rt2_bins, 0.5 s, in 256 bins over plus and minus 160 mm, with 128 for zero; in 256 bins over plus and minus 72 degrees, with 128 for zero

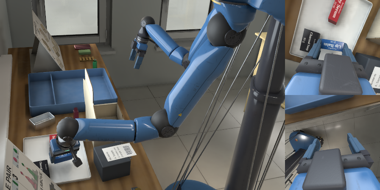R 505 -398 141, 22 13 -97, 50 -87 0, 94. L 585 323 58, 31 -35 -88, -75 -66 0, 68. Base. Camera 109 1205 925, 18 -84 -51, -97 -24 7

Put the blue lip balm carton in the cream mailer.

0 128 128 128 128 128 128 0 84 118 179 129 128 124 85 128 128 128
